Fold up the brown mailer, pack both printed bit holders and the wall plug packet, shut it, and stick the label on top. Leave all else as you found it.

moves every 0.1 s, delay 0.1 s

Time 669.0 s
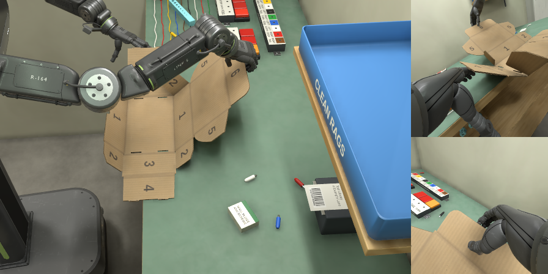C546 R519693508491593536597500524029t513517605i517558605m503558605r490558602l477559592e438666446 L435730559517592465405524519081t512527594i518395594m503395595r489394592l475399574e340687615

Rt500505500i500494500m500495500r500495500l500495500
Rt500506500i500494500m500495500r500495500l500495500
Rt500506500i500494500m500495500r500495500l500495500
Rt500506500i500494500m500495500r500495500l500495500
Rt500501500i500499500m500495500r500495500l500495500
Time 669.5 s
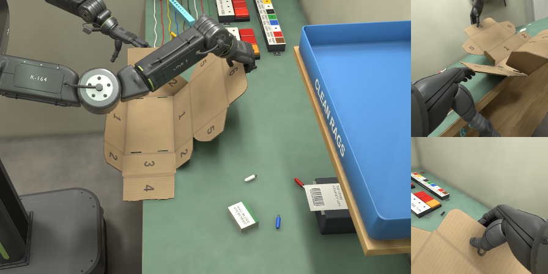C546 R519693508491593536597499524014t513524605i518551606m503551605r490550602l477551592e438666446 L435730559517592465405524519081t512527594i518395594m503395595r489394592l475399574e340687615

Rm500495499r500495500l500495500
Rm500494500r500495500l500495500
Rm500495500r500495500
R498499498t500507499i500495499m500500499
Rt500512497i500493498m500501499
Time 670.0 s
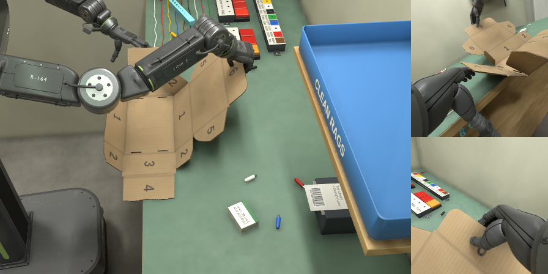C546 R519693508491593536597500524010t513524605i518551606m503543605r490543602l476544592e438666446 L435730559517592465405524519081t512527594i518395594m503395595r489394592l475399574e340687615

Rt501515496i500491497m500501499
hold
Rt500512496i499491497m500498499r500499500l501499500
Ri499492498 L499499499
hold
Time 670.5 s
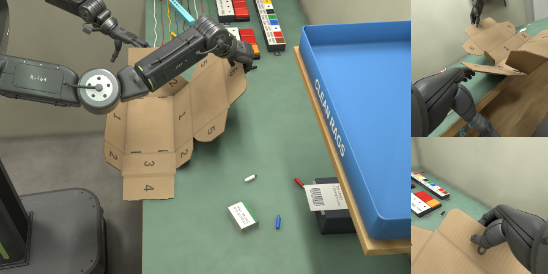C546 R519693508491593536597500524004t514528604i518548605m503543604r490541602l477543592e438666445 L435730559517592465405524519081t512527594i518395594m503395595r489394592l475399574e340687615

hold
R488490498501500496500t501520492i499487495m501497499
R476481497502500493500t503532483i499480490m501494497
R466475497502500491500t504535479i499478488m501493496
R462474496503500490500t504534480m500492496r500499500l500499500
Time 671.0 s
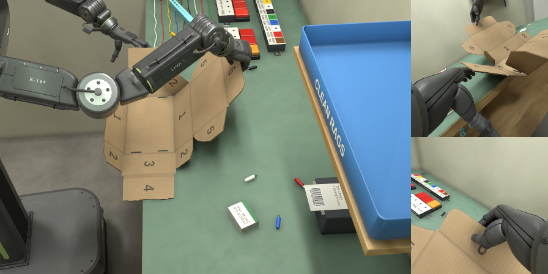C546 R515689507495593537597495524000t514532603i517545604m504541603r490541602l477543592e436669438 L435730559517592465405524519081t512527594i518395594m503395595r489394592l475399574e340687615

R461476497503500490500t504532481i499480490
R460478497503499491500m500491495
R459480497502499491500t503530482i499479489
R458482497502499491500
R456485497502500491500
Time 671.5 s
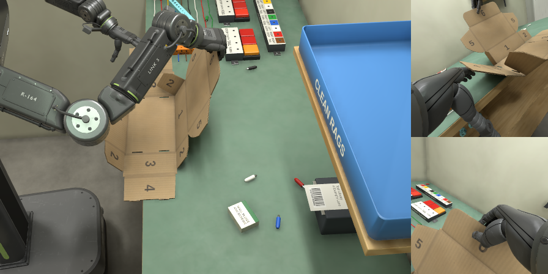C546 R499680506508591540595481524000t515534603i518546605m504541604r490540602l477542592e431675425 L435730559517592465405524519081t512527594i518395594m503395595r489394592l475399574e340687615

R455488497503500491500
R455492497503499490500e484511476
R455495497503499489500m499490493e483512477
R454500497503499486500e480515478
R456504497503500486500e478518481
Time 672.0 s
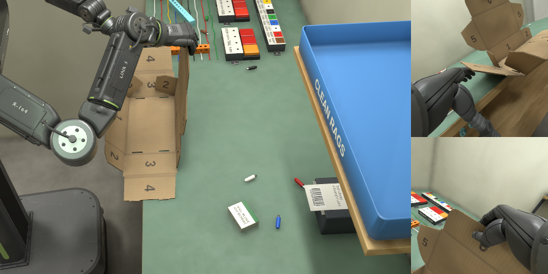C546 R481676505522587544591466523000t515535603i517545605m505542603r490540602l477542592e425680415 L435730559517592465405524519081t512527594i518395594m503395595r489394592l475399574e340687615

R468505498503500489500t501528483m499489493
hold
hold
L500500499
hold
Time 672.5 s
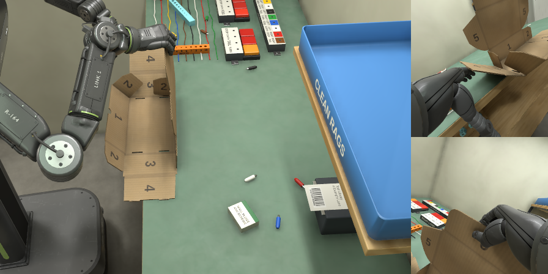C546 R471676504532582547586454521000t515535602i517546605m504542603r490540602l477542592e420683411 L435730559517592465405524519081t512527594i518395594m503395595r489394592l475399574e341687614

L499498497499500499500
R499503499t500527484m500488493 L499492486497500492500
L499486473494500485500
R498503499 L498483462492499480500
L497484457490498479500
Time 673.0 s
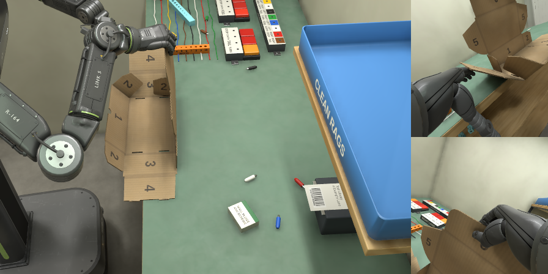C546 R471676504532582547586454521000t515535602i517546605m504542603r490540602l477542592e420683411 L435727554526589462408535518081t512527594i518395594m503395595r489394592l475399574e337692610

L497487456489497480500
L497490457489497483500
Rt500526485m500487492 L498493457490497487500
L498495459491497490500
L499497461494495495500
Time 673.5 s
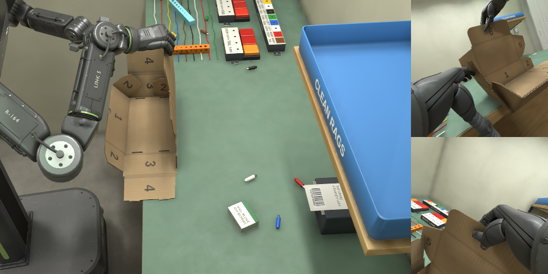C546 R471676504532582547586454521000t515535602i517545605m504542603r490540602l477542592e420683411 L436722535549572451420559507081t512527593i517395594m503395595r489394592l475399574e329709590

L500499464497494498500
L502499465499493501500
L502500468500493502500
L502500477
Rt499526485m501487491
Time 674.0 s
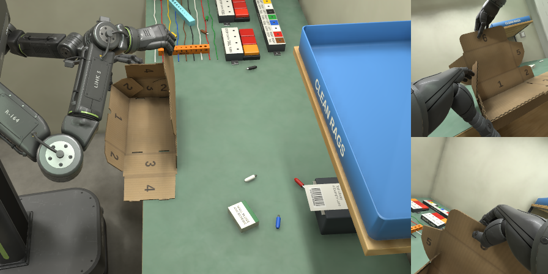C546 R471676504532582547586454521000t514535602i517545605m504542603r490540602l477542592e420683411 L437721521555569453421561497081t512527593i516395593m503395595r489394592l475399574e326718567

L500500496i503500501
hold
R500503501 Li504501501
Li502505503m500502502r500502502l501503503
L503499499501499501500i501510507m500508506r500507506l501508507
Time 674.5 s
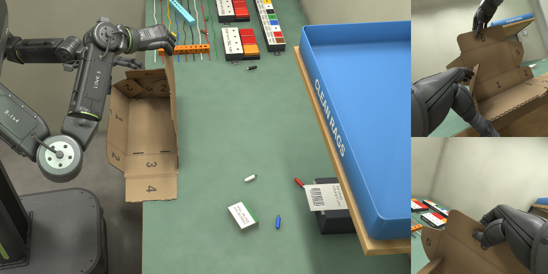C546 R471676504532582547586454521000t514535602i517545605m503542603r490540602l477542592e420683411 L437721519555569454421561496081t512527593i517394593m503395595r489394592l475399574e326718565

L506498499502499502500i501513509m500511508r500511508l501510509
L508497499503498503500t500494503i501503501m500500499r500504503l500502502
R501504501t499526486m501486491r500499499 L508497499503498504500
L508498499504498504500t500490506i500503500m500499499r500501500l500500499
L508498499504498504500t500491505r500504502l500503502e512504493
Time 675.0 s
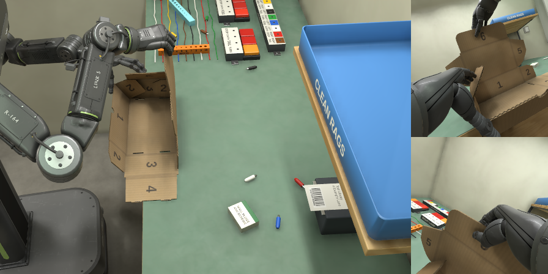C546 R471676504532582547586454521000t514535603i517545605m504542603r490540602l477542592e420683411 L439720519554572457419558495081t512523595i517399597m503398597r489401597l476404580e329720561

L508498498504497504500e512504495
L508499498504497503500e513503496
L508500498505497503500t501497501e513503496
L508501498505497502500m500501500e512502496
L508501498505497502500t501496502i501502502r500501501l500501501e512502496
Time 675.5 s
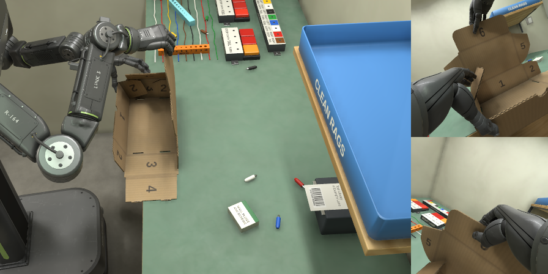C546 R471676504532582547586454521000t514535603i517545605m504542603r490540602l477542592e420683411 L442719518553577464417555495081t512517599i517403599m503402600r489405599l476408582e334721559

L509501497504497502500t501495502i500503502m500502501e513502496
L509501497504497502500t501493502i501505502m500502501r500502501l500502501e513502496
L508501497504497502500t500492503i501506503m500503502r500502501l501502502e512501497
Rt498526486i499480490m501486490r500498499 L506501499504497501500r500502501e509501498
Rr501494497 Lt501498501i500501501e505500499
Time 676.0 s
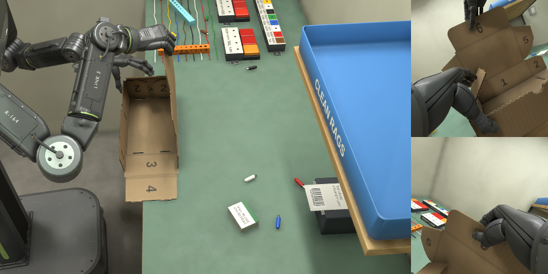C546 R471676504532582547586454521000t514534603i517545605m504542603r490540602l477542592e420683411 L446719517553580471416553494081t512513601i517406601m503405601r489407601l476410584e338722557

L502502500t501497501i500502501m500501501r500502501l500502501
Lm500501501r500502501l500502501
Rr502496498 Lt500496501
Li500503501m500502500l500501501
Lm500501500r500501500
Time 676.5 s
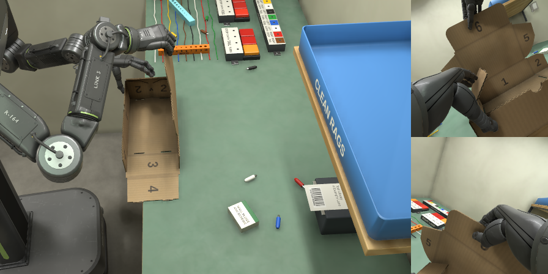C546 R471675504532582547586454522000t513534603i517545605m503542602r490539601l477542592e420683411 L446719517553581473416553493081t512512601i517407601m503406603r489410602l477412585e339722557

Lt501497501
hold
Li501502501
Lt501498501i501502502m500501501
Lt501498502i501500501m500502502
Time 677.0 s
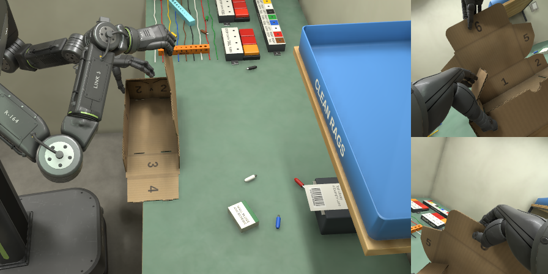C546 R471675504532582547586454522000t513534603i517545605m503542602r491539602l477542592e420683411 L446719517553581473416553493081t512511602i517407602m503407603r489411602l477413586e339722557

Lt501499501m500503502r500499500l500499500
Li500503501
Lm500502501
Li500503502
Lt500497501
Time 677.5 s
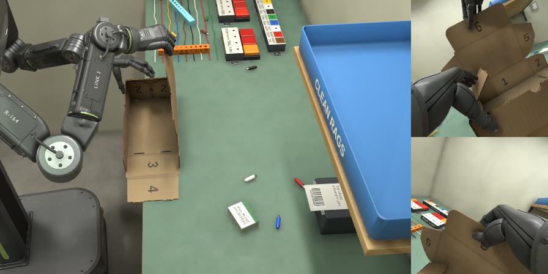C546 R471675504532582547586454522000t513534603i517545605m503542602r491539601l477542592e420683411 L446719517553581473416553493081t512512602i517408603m503410605r489410602l477413586e339722557

Li501505502
Rm502485490r500495497 Lt501497501i501506502
Lt501496501i501506502
Lt501495502i500506502
Lt501495502i500507502
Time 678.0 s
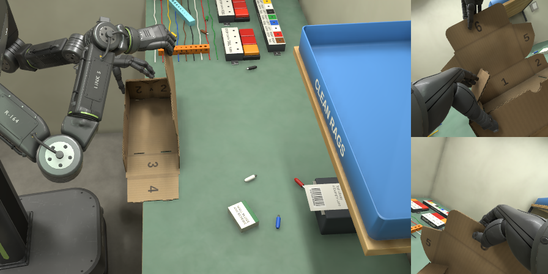C546 R471675504532582547586454522000t513534603i517545605m503541602r489538601l477542592e420683411 L446719517553581473416553493081t513512602i518410604m503411605r489410602l477413586e339722557

Rt499527485r501497498
Lt501494501i500506502
hold
Lt501494501i500505501
Rr502495498 Lt501493502i500507502
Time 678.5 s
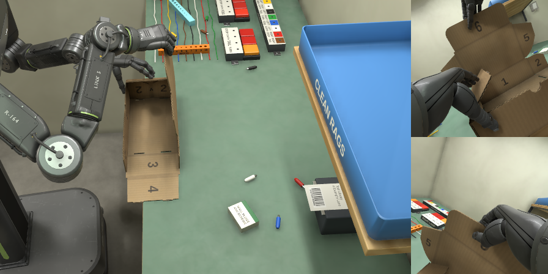C546 R471675504532582547586454522000t513534603i517545605m503541602r489539601l477542592e420683411 L446719517553581473416553493081t513510603i518412604m503411605r489410602l477413586e339722557

Li500507502
Li499509502
Lt500494501
Lt500495501i499508502
Lt500496500i500507502
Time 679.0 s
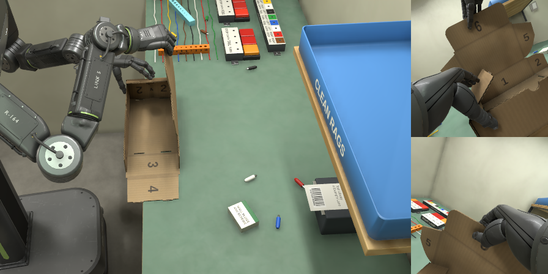C546 R471675504532582547586454522000t513534603i517545605m503541602r490539602l477542592e420683411 L446720517553581473415553494081t513509603i517416605m503411605r489410602l477413586e339722557

Lt500497500i500507502
Lt500498500
Li500504500
Ri499481490m502485489r501494496 Li500503500
Li500502500
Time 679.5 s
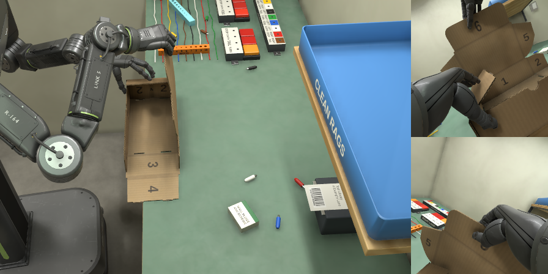C546 R471675504532582547586454522000t514534603i517545605m503541602r490538602l477542592e420683411 L446720517553581473416553494081t513509603i517418606m503411605r489410602l477413586e339722557

Li500504501
hold
Li500505501
Li500505501
hold
hold
hold
Li500505501
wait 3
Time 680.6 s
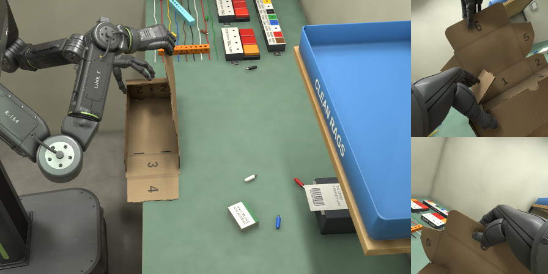C546 R471675504532582547586454522000t513534603i517545605m503541602r490538601l477542592e420683411 L446720517553581473416553494081t513509603i517418606m503411605r489410602l477413586e339722557

hold
Rm502484488 L502505495504500503500e510501501
L504510490509499507500e520501501
L506516485514499511500e529501499
L505518484518501512500e530500495
L495516492519509510500e522498511
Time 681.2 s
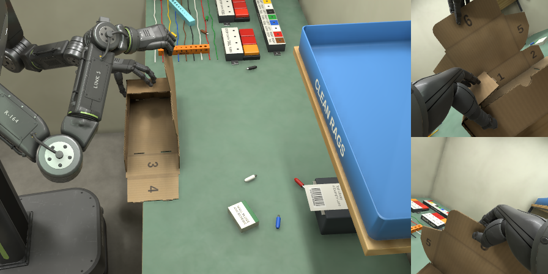C546 R471675504532582547586454522000t513534603i517544605m503541602r490538601l477542592e420683411 L447724514544588485411545499081t513509603i517420606m503411605r489410602l477413586e347722557

L485511502519518507500e513494533
L480507511518525504500i501503501e510490552
L482505514517528502500t500502500
R499504501 L491504515515530500500t500503500i500503501
L500503514513531498500t500503500i500502500
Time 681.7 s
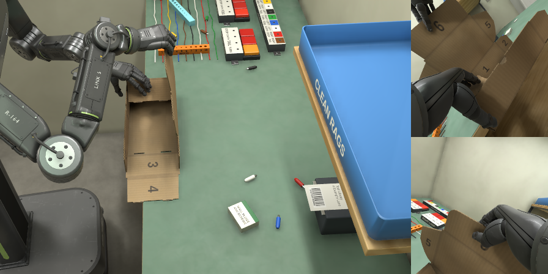C546 R471675504532582547586454522000t514534603i517544605m503541602r490538601l477542592e420683411 L441727516536593496415535540081t513509603i518417606m503410605r489410602l477413586e352718575

L507503515511531497500i500501500
L511503515510531497500i500501500
L516502514509532497500
L521502513508532497500
L527501512506532497500
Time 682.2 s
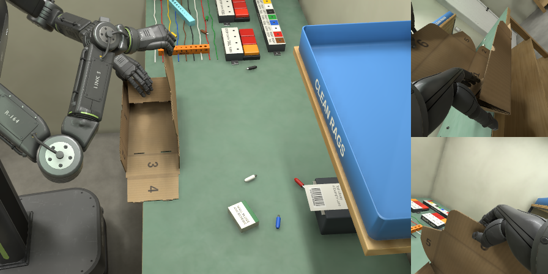C546 R471675504532582547586454522000t514534603i517544605m503541602r490538601l477542592e420683411 L446729522538592494445528578081t513511603i518416606m503410605r489410602l477413586e365703596

L530501512506532497500i499502500
L532501512505532497500
L531500511505530497500
L522499508503521498500i498504501
L512498504i498506501
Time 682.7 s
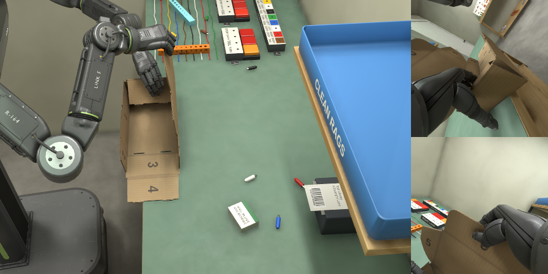C546 R471676504532582547586454522000t514534603i517544605m503541602r490538601l477542592e420683411 L458729526537592484485523596081t513510603i518414605m503410605r489410602l477413586e382689601

Li499507502
Li499508502
L500500500500500500500i499508502
hold
Li500508501
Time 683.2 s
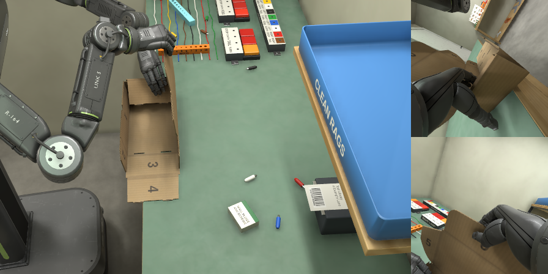C546 R471675504532582547586454522000t514534603i517544605m503541602r490538601l477542592e420683411 L458729526536592483489523597081t513510603i517417606m503410605r489410602l477413586e383688600

Li500507501
hold
Li500506501
Li500507501
hold
hold
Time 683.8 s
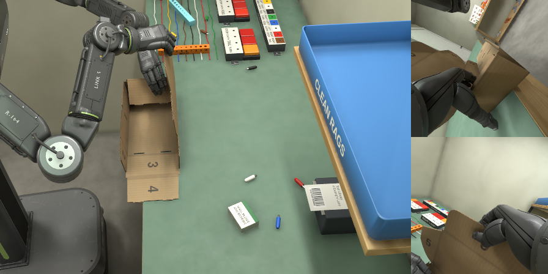C546 R471675504532582547586454522000t514534603i517544605m503541602r490538601l477542592e420683411 L459729526536592483488523597081t513510603i517418606m503410605r489410602l477413586e383688600

hold
hold
Li501506501
hold
hold
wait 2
